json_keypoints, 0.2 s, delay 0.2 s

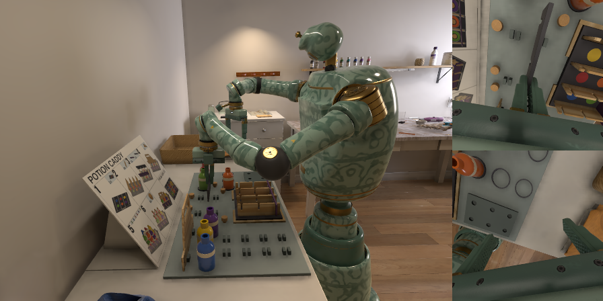R 414 -214 205, 0 0 -100, 57 -82 0, 110. L 528 115 116, 2 0 -100, -100 1 -2, 4. Base. Camera 470 970 496, -1 -95 -30, -100 1 -3
{"right": {"points": [413.1, -214.3, 324.5, 376.5, -160.8, 204.5, 450.8, -267.5, 204.6]}, "left": {"points": [525.6, 115.0, 236.0, 516.0, 115.0, 115.8, 539.9, 114.8, 116.3]}, "base": [0.0, 0.0, 0.000]}

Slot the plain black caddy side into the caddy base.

{"right": {"points": [412.8, -214.0, 324.9, 376.2, -160.6, 204.8, 450.5, -267.3, 205.0]}, "left": {"points": [427.6, 117.4, 242.7, 417.8, 117.5, 122.7, 437.8, 117.3, 122.8]}, "base": [0.2, -0.1, 0.000]}
